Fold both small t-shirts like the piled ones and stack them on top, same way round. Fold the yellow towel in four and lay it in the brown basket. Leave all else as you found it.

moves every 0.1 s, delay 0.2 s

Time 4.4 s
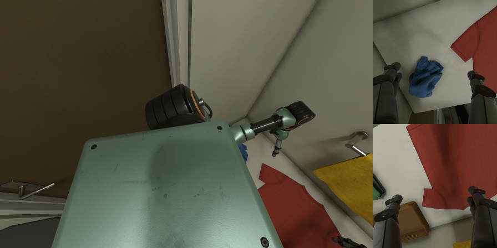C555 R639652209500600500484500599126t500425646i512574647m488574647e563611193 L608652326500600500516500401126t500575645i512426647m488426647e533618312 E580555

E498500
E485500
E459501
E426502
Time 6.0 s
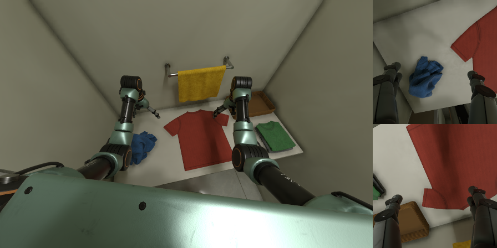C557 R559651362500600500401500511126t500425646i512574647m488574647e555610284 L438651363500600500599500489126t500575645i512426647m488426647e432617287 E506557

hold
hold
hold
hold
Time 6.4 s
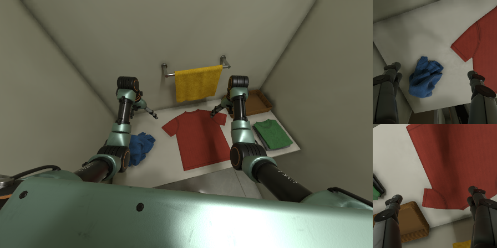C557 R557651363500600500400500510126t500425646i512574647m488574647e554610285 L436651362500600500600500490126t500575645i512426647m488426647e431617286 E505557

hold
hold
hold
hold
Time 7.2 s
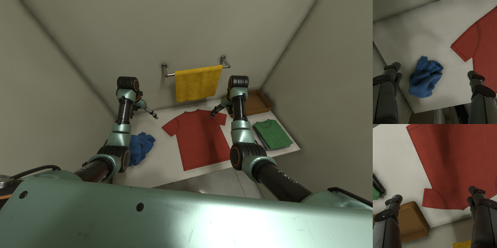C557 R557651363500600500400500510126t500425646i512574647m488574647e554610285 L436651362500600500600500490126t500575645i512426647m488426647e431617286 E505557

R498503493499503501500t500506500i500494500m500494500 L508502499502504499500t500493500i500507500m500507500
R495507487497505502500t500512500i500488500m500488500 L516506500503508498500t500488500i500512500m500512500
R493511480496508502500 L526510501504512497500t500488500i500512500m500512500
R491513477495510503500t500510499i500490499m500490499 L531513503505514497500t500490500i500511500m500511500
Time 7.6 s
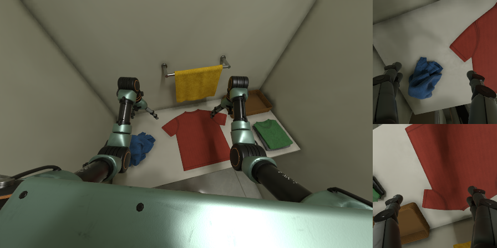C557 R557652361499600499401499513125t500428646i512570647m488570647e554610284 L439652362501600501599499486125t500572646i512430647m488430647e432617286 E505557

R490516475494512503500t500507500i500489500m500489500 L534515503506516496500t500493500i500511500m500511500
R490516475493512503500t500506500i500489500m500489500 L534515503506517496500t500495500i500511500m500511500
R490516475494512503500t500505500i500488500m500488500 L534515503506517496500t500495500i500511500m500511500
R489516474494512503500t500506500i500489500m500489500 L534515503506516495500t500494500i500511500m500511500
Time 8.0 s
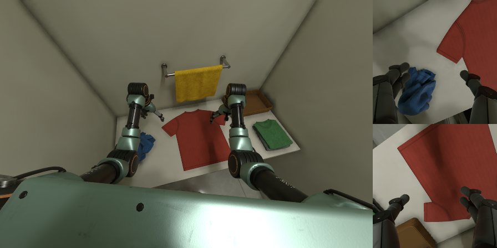C557 R553658352495600492404497527098t500441646i512556647m488556647e552614279 L451658364507599507594496466098t500559646i512444647m488444647e439620283 E505557

R489516474494512503500t500507500i500489500m500489500 L534515503506516495500t500493500i500511500m500511500
R490515474493512504500t500508500i500488500m500488500 L534515503506517496500t500492500i500511500m500511500
R490516474494511504500t500509500i500488500m500488500 L535515503506517496500t500491500i500512500m500512500
R491516475494511503500t500509500i500489500m500489500 L534514503506516495500t500491500i500511500m500511500
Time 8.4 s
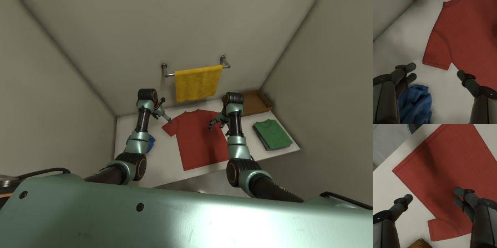C557 R548665342488598485410496543079t500448646i512543647m488543647e551619273 L465664366516598512583494445078t500552646i512457647m488457647e447621280 E505557

R490516475494511503500t500509500i500495500m500495500 L533514503506516495500t500491500i500505500m500505500
R489516475494512503500t500509500i500496500m500496500 L534515504507516495500t500492500i500504500m500504500
R489515475494512503500t500511500 L533514504507516496500t500489500
R489516474493512504500t500503499i500495499m500495499 L534515504506516496500t500497499i500504499m500504499
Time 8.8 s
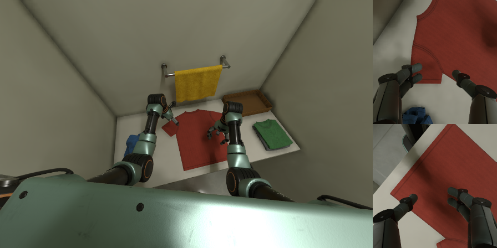C557 R543672332480596479418496558058t500458646i512533647m488533647e550622266 L480671367525596515567494426058t500542646i512467647m488467647e453621279 E505557

R490516475494511504500t500512498i500488498m500488498 L533514504506516496500t500488497i500512497m500512497
R491515476494511503500t500502500i500498500m500498500 L531514503506516496500t500497499i500502499m500502499
R492512480495509502500t500511498i500495499m500495499 L526511502505513496500t500489498i500506499m500506499
R494508486497506502500t500499501i500506501m500506501 L518507501503508497500t500501501i500494501m500494501
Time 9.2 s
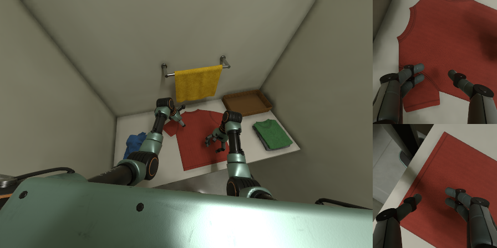C557 R539679321472592474430498571041t500468645i512526646m488526646e550626258 L494677369534592516548498412041t500532645i512474645m488474645e458619281 E505557

R497504492 L509503500502504499500
L502500500i500495501m500495501
R500499499500500500500
R499499499
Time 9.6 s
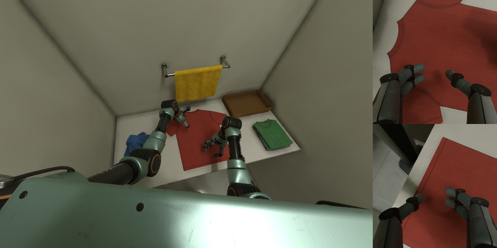C557 R537682317468591473435500576042t500470645i512529647m488529647e550627253 L501680370539591516538500407043t500531645i512471646m488471646e461617283 E505557

hold
hold
hold
hold
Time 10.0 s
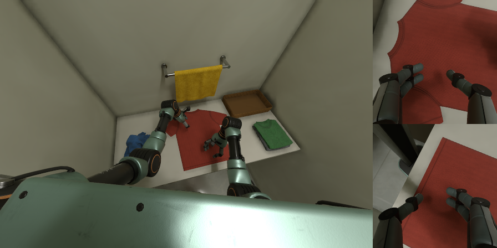C557 R536682317468591473435500576044t500469646i512530647m488530647e550627253 L501680370539591516538500408045t500531645i512470646m488470646e461617283 E505557

hold
hold
hold
L500498498
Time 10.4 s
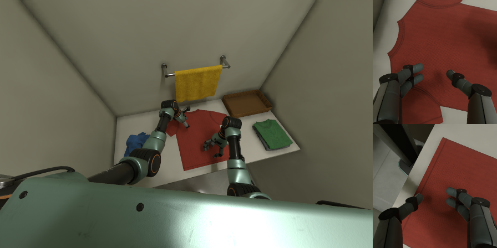C557 R536682317468591473435500576044t500469646i512530647m488530647e549627253 L500680370539591516538500408045t500531645i512470646m488470646e461617283 E505557

R500498498
hold
hold
hold
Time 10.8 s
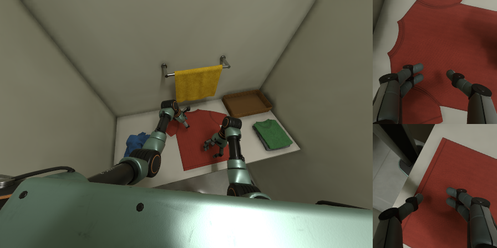C557 R536682316468591473435500576044t500469646i512530647m488530647e549627253 L500680370539591516538500408045t500531645i512470646m488470646e461617283 E505557

B501501496
B506503486
B513505471
R500500501 B519508456
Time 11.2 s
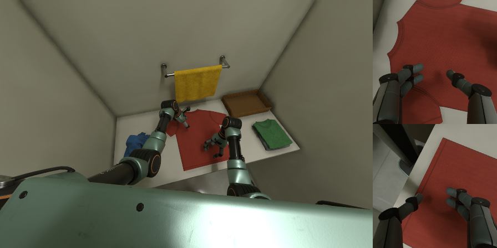C557 R536682317468591473435500576045t500469646i512530647m488530647e549627253 L500680370539591516538500408045t500531645i512470646m488470646e461617283 E505557

B524510443
B529511433
B532512427
B532512426
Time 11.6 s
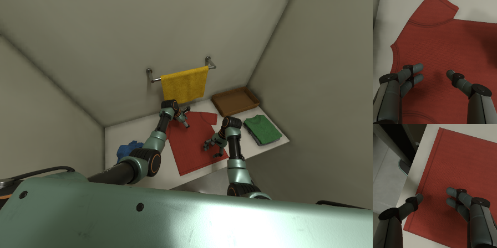C557 R537682317468591473435500576045t500469646i512530647m488530647e549627253 L501680371539591516538500408045t500531645i512470646m488470646e460617281 E505557

R500499498 B531512426
B528511432
B524510441
B520508452
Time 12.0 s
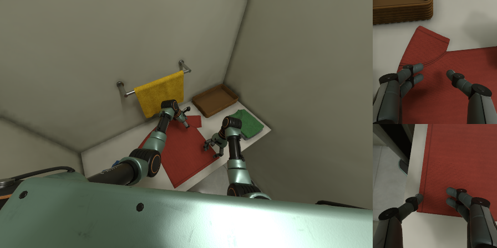C557 R537682316468591473435500576045t500469646i512530647m488530647e550627252 L501680370539591516538500408045t500531645i512470646m488470646e460617280 E505557

B514505468
B507503483
hold
hold
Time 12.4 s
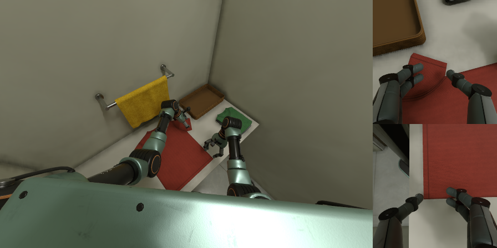C557 R536682316468591473435500576045t500469646i512530647m488530647e549627252 L501680369539591516538500408045t500531645i512470646m488470646e461617281 E505557

hold
hold
hold
hold
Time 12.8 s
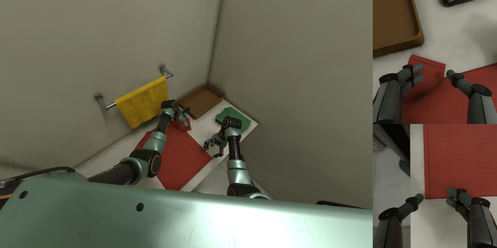C557 R536682317468591473435500576045t500469646i512530647m488530647e549627253 L501680370539591516538500408045t500531645i512470646m488470646e461617283 E505557

hold
hold
hold
hold
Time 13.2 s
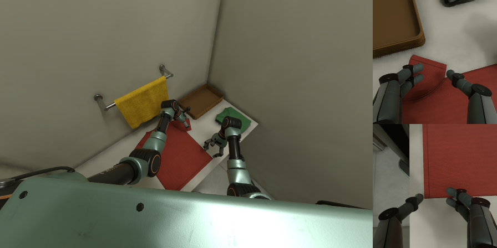C557 R536682316468591473435500576045t500469646i512530647m488530647e549627253 L500680370539591516538500408045t500531645i512470646m488470646e461617283 E505557

R499503499 L501503501501500500500
R498507499501501501500 L502508504
R496511499502501502500 L504513507502500501500
R495515498503501502500 L505516508503500501500
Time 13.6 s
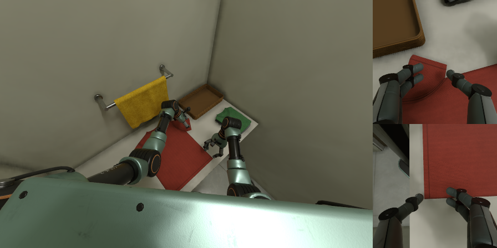C557 R536683317468591473435500576045t500469646i512530647m488530647e549627253 L501681370539591517538501408045t500531645i512470646m488470646e461617283 E505557

R495516497503501502500 L506517509504499501500
R495515497503502503500 L505517508504499501500
R496512498 L504513507503500501500
R497508499502501501500 L502509504502500501500
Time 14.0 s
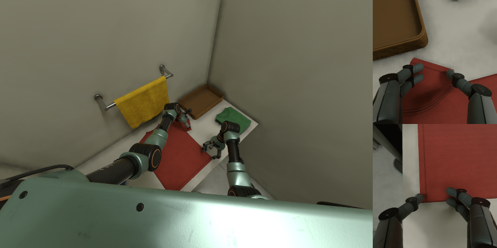C557 R534689316464591477437495577045t500469646i512530647m488530647e550628251 L503688374537590521539505408045t500532645i512470646m488470646e461614287 E505557

R498504500 L501504502
hold
hold
hold
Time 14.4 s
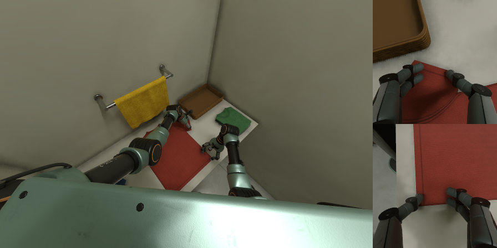C557 R533692316463590479438492578045t500469646i512530647m488530647e550628249 L504692376536590523539508408045t500532645i512470646m488470646e462611291 E505557

hold
R500500499 L500500499
R499501498 L500501499
R499502498 L500501499
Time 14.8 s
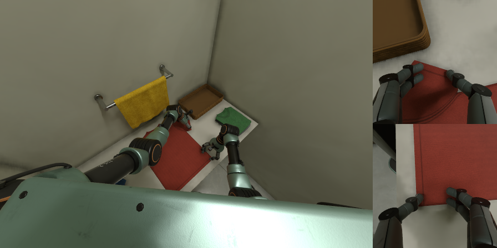C557 R533692316463590479438492578045t500469646i512530647m488530647e550628249 L504692376536590523539508408045t500532645i512470646m488470646e462611291 E505557

R498502498 L500500499
L500500500
R499501499 L501501500
R499502499 L501501500
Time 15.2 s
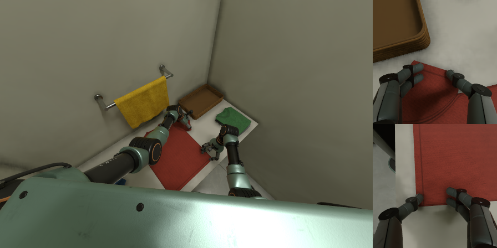C557 R533693316463590479438492578045t500469646i512530647m488530647e550628249 L504693377536590523539508408045t500532645i512470646m488470646e462610292 E505557

L501502499
hold
L500501498
Lm500499501
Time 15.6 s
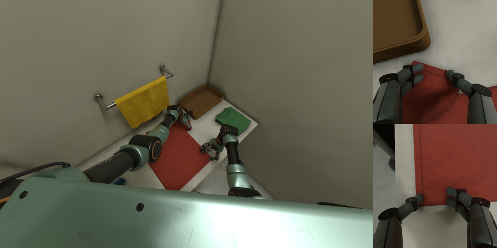C557 R533693316463590479438492578045t500469646i512530647m488530647e550628250 L505693377536590523539508408045t500531645i512470646m488470646e462609294 E505557

Lt500500501
hold
Rm500501500
L500502499
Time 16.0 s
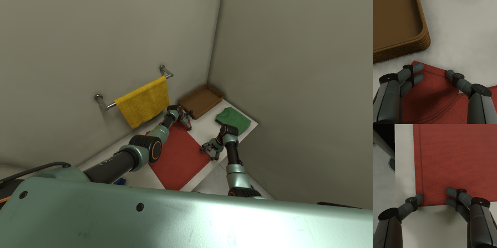C557 R533693316463590479438492578045t500468646i512530647m488530647e550628250 L505693377536590523539508408045t500531645i512470646m488470647e462609294 E505557

Lt500501500
R500501499
Rt500504500i500496500m500496500 Lt500496500i500504500m500504500
Rt500505500i500495500 Lt500495500m500505500
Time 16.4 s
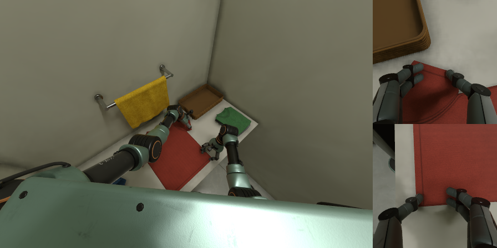C557 R533693316463590479438492578045t500468645i512530647m488530646e550628250 L505693378536590523539508408044t500531646i512470646m488470647e462609294 E505557

R499501499i500495500m500495500 Li500505500m500505500
Rt500505500i500495500m500495500 Lt500495500i500504500m500505500
Rt500505500i500495500 Lt500495500i500504500m500505500
R500502498t500505500i500495500m500495500 Lt500495500i500504500m500505500
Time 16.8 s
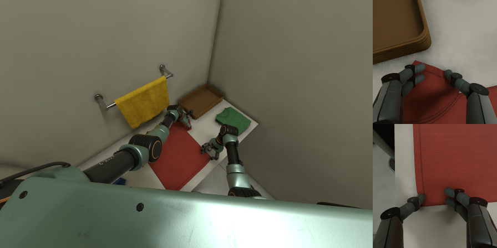C557 R533693316463590479438492578037t500472645i512526647m488527646e550628250 L505693378536590523539508408037t500527646i512474646m488473647e462608294 E505557

Rt500505500i500495500m500495500 L500502496t500495500i500504500m500505500
Rt500505500i500495500 Lt500495500i500504500m500505500
Rt500505500i500495500m500495500 Lt500495500i500504500m500506500
Rt500505500i500495500m500495500 Lt500495500i500504500
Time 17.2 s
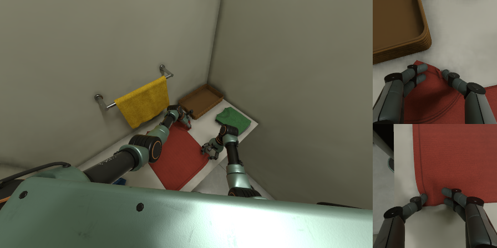C557 R532693316462590480438492578028t500478645i512520647m488525647e550628250 L505693378536590524539508408028t500522646i512478646m488475647e462609294 E505557

Rt500505500i500495500m500495500 Lt500495500i500504501m500506500
Rt500505500i500495500m500495500 Lt500495500i500504501m500506500
R501501497t500505500i500495500m500499500 Lt500495500i500505500m500506500
R501502497t500505500i500495500 L501503496t500495500i500506500m500506500
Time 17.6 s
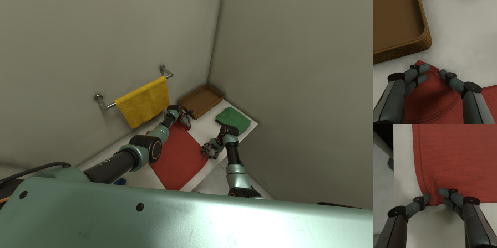C557 R532693316462590480438491578018t500484645i512515647m488524647e550628250 L505693378536590524539509408019t500516646i512482647m488478647e462609294 E505557

Rt500505500i500495500 Lt500495500i500506500m500507500
Rt500505500i500495500 Lt500495500i500506500
Rt500505500i500495500 L500503496t500495500i500506500m500507500
Rt500505500i500494500 Lt500495500i500506500m500507499
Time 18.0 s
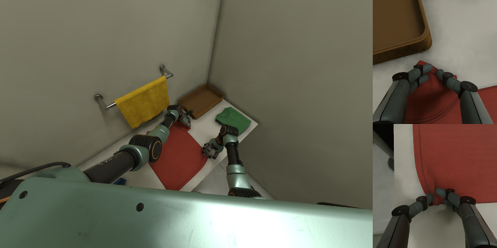C557 R533693316462590480438491578010t500489645i512509647m488524647e550628250 L505693378536590524539509408009t500511646i512488647m488481647e462609294 E505557

Rt500505500i500494500 Lt500495500i500506500m500508499
Rt500506500i500493499 Lt500495500i500506500m500508499
Rt500505499i500495498 L500503495i500506499
Rt500513494i500487494m500490498 Lt500496499m500506499
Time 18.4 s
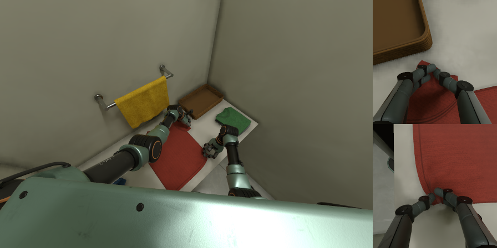C557 R533693316462590480438491578006t500493646i512507648m488524647e550628249 L505693378536590524539509408000t500505646i512495647m488485647e462609294 E505557

Rt500524486i500478489m500480494 Lt500497499m500506500
Rt500531478i500471483m500474490 Lm500506500
Rt500529480i500471484m500479492
Rt500528481i500470484 Lm500506500
